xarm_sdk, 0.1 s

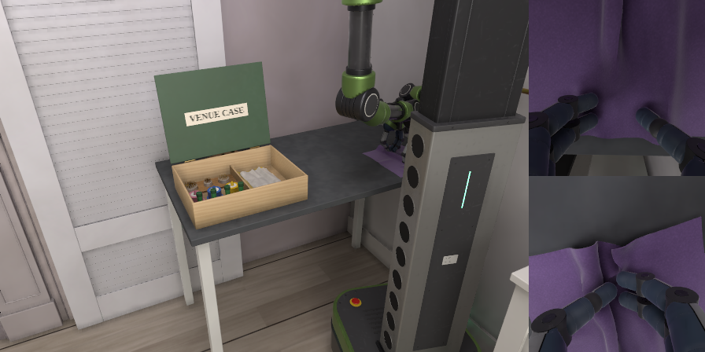R 440 -91 17, 0 0 -100, 19 -98 0, 0, tips 0 -9 144, 12 8 146, -12 9 146. L 283 -120 19, 0 0 -100, 19 -98 0, 38, tips 0 28 146, 12 -27 147, -12 -26 148. Base. Camera -1005 655 715, 88 -12 -46, -16 -99 -4
right.set_servo_cartesian([439.6, -90.6, 16.8, 179.9, 0.2, 11.0])
right.set_gripper_position(0)
right.move_thumb(0.0, -8.6, 144.0)
right.move_index(11.5, 8.4, 145.5)
right.move_middle(-11.5, 8.6, 145.6)
left.set_servo_cartesian([282.7, -120.2, 18.5, -179.9, -0.1, 10.7])
left.set_gripper_position(254)
left.move_thumb(0.0, 28.0, 145.7)
left.move_index(11.5, -27.2, 146.9)
left.move_middle(-11.5, -26.3, 147.6)
base.move(0.0, 0.0, 0.0)

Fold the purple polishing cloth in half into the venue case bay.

right.set_servo_cartesian([439.8, -90.2, 22.1, 179.9, 0.1, 11.0])
right.set_gripper_position(14)
right.move_thumb(0.0, -9.7, 144.4)
right.move_index(11.5, 9.3, 145.9)
right.move_middle(-11.5, 9.5, 146.0)
left.set_servo_cartesian([282.1, -119.1, 21.0, -179.9, -0.2, 10.7])
left.set_gripper_position(226)
left.move_thumb(0.0, 25.3, 145.5)
left.move_index(11.5, -25.1, 146.9)
left.move_middle(-11.5, -25.3, 147.6)
base.move(0.0, -0.2, 0.0)
